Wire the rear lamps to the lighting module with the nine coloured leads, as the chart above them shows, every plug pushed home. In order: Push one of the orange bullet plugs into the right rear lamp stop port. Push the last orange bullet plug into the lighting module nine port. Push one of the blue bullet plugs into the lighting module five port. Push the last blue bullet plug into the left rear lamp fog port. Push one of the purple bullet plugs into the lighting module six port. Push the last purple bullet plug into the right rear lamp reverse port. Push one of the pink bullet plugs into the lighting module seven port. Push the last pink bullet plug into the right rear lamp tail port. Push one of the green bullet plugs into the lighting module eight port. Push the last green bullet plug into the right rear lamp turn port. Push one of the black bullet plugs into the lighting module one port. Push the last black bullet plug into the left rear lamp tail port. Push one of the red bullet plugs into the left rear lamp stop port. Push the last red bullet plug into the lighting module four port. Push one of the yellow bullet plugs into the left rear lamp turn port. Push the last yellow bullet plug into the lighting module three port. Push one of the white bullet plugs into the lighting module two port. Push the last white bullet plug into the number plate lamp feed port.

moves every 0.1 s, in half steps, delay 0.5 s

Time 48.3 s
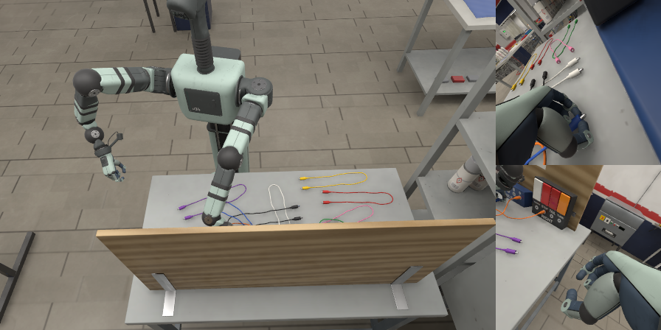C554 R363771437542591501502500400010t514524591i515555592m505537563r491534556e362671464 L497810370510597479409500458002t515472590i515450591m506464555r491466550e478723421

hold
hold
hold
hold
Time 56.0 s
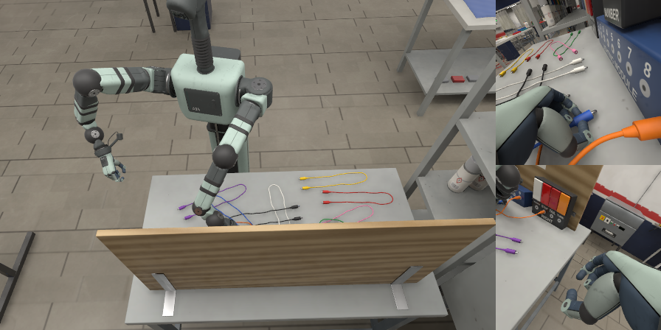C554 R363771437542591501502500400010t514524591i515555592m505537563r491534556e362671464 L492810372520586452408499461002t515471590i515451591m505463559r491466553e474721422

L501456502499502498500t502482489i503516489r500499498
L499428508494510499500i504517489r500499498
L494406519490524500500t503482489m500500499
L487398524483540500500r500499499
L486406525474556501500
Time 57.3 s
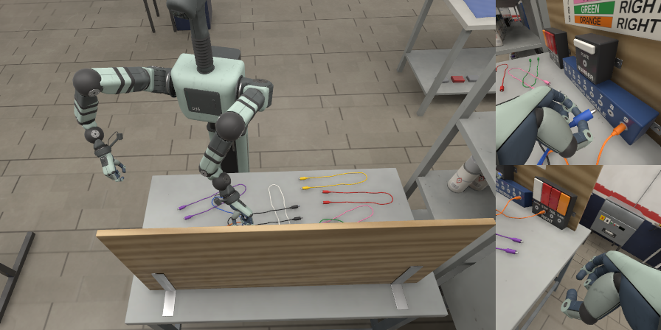C554 R363771437542591501502500400010t514524591i515555592m505537563r491534556e362671464 L484775377476568430403492525002t515471590i515451591m505462552r491464547e482681424

L499474508494526509500
L499474508494524509500
L501476512494522509500
L500476510494522509500
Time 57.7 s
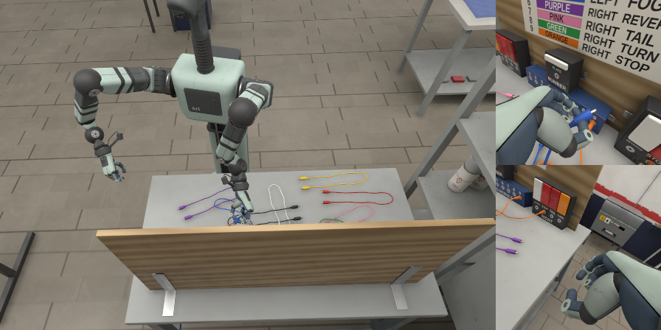C554 R363771437542591501502500400010t514524591i515555592m505537563r491534556e362671464 L481764379446556436419487557002t515471590i515451591m505462552r491464547e494671426

L499474508495522511500e596506518
L500472507495522511500e592518516
L502472506496522508500e579522515
L502474506496522508500e564520514
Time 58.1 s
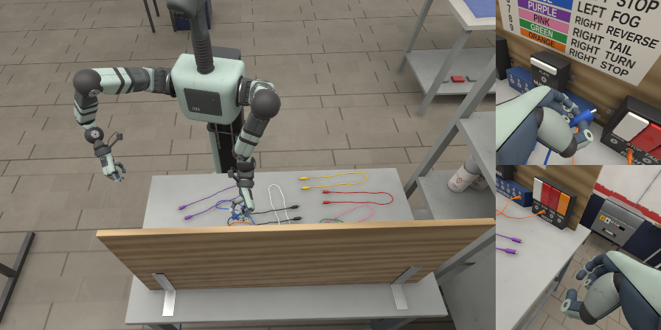C554 R363771437542591501502500400010t514524591i515555592m505537563r491534556e362671464 L480759381433550444430485570002t515471590i515451591m505462552r491464547e513666429

L500474507494520509500e552518515
L500466514496530515500e557514526
L498446526496548522500e561502542
L498426536496564532500e557492550
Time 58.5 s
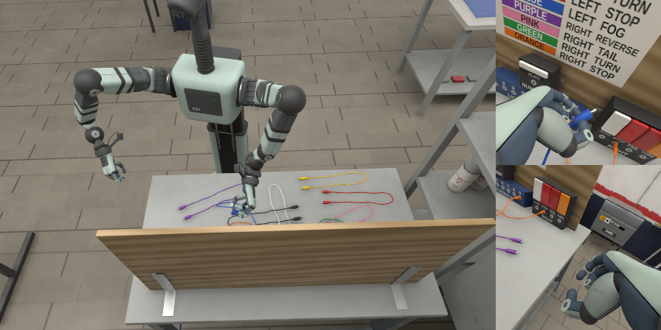C554 R363771437542591501502500400010t514524591i515555592m505537563r491534556e362671464 L480754382423544453442483579002t515471590i515451591m505462552r491464547e531668433

L495418542498570536500
L490412549500566534500
L482404554500556534500
L479396557495542535500
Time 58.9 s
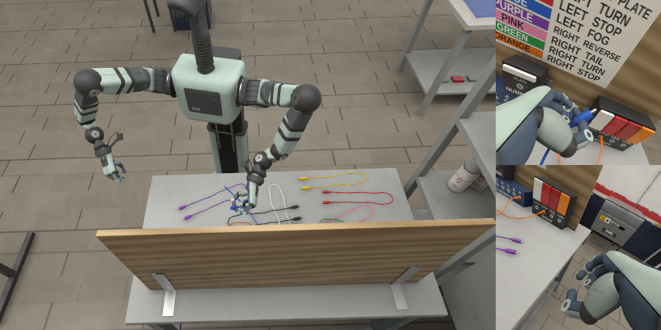C554 R363771437542591501502500400010t514524591i515555592m505537563r491534556e362671464 L479746385411534471463480591002t515471590i515451591m505462552r491464547e543669439

L479390554488526538500
L483384546483514541500
L489380532481510543500
L492378523477504543500
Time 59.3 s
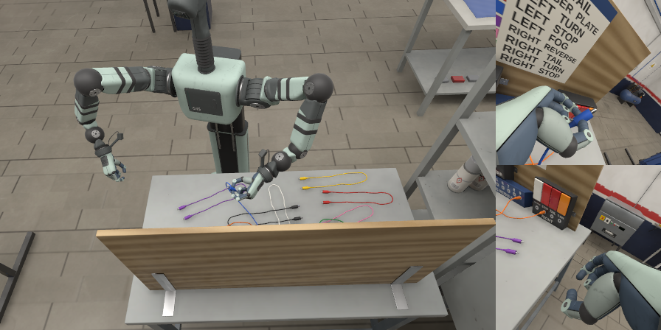C554 R363771437542591501502500400010t514524591i515555592m505537563r491534556e362671464 L478730394401513509506478597002t515471590i515451591m505462552r491464547e550668446

L493376517468492542500
L494376516462482539500
L494374516458478537500e512522496
L494374516461480532500e504510495
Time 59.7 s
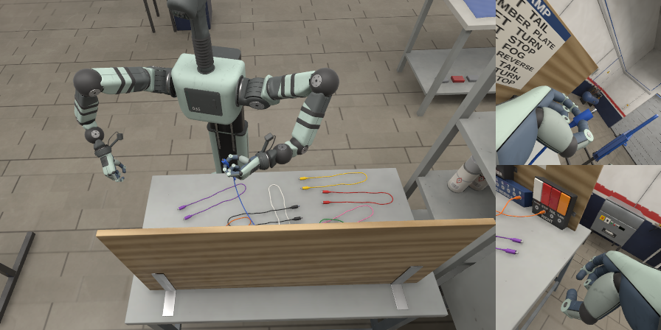C554 R363771437542591501502500400010t514524591i515555592m505537563r491534556e362671464 L473703405405484527528494596002t515471590i515451591m505462552r491464547e557669454

L494378516470484523500
L495394513480490514500
L496424512
L497450510498500501500e500486517
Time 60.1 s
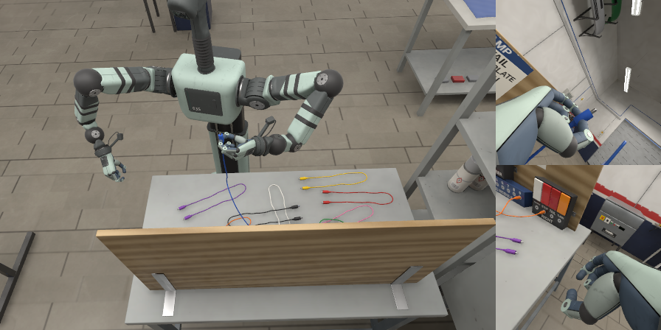C554 R363771437542591501502500400010t514524591i515555592m505537563r491534556e362671464 L472677408410465526517526595002t515471590i515451591m505462552r491464547e561673456

L496462508e536550506
L501472504e547576497
L508486501500498500500e528552498
hold
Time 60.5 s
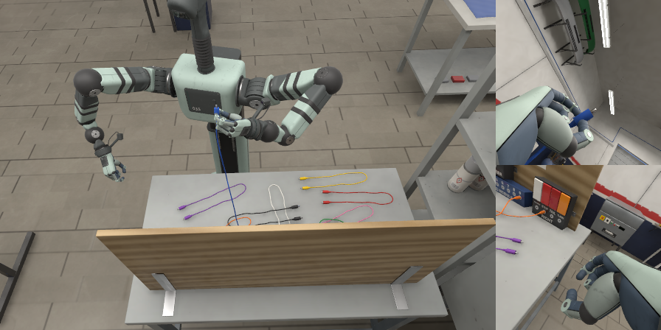C554 R363771437542591501502500400010t514524591i515555592m505537563r491534556e362671464 L471656409412459525506542590002t515471590i515451591m505462552r491464547e560670457

hold
hold
hold
hold
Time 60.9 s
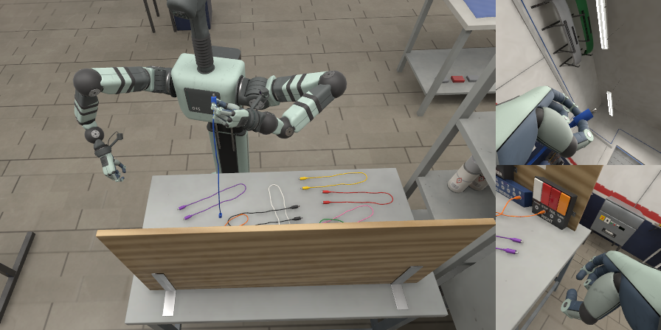C554 R363771437542591501502500400010t514524591i515555592m505537563r491534556e362671464 L470649410412459525506542591002t515471590i515451591m505462552r491464547e566678460

L499500506
hold
hold
L500498503
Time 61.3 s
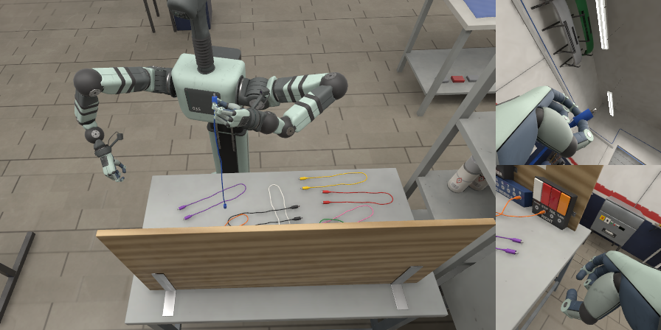C554 R363771437542591501502500400010t514524591i515555592m505537563r491534556e362671464 L470649410412459525506542590002t515471590i515451591m505462552r491464547e566679460

Lt501482490i504517488
hold
hold
hold
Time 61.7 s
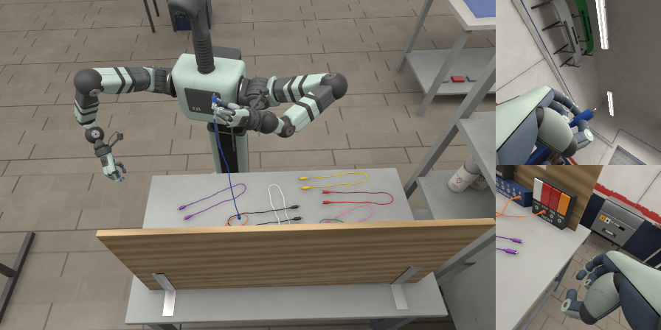C554 R363771437542591501502500400010t514524591i515555592m505537563r491534556e362671464 L470650410412459525506542591002t515471590i515451591m505462552r491464547e566678460

hold
L493498500
L483498497
L471500493e477486470
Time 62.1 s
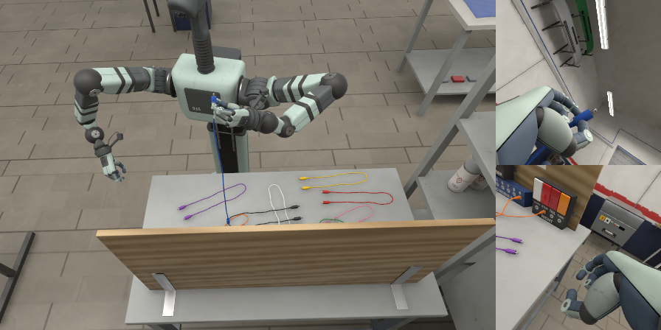C554 R363771437542591501502500400010t514524591i515555592m505537563r491534556e362671464 L470649410412459525506542590002t514471590i515451591m505462552r491464547e566678460

L461500490e474490462
L454500486
L444498483
L432498479
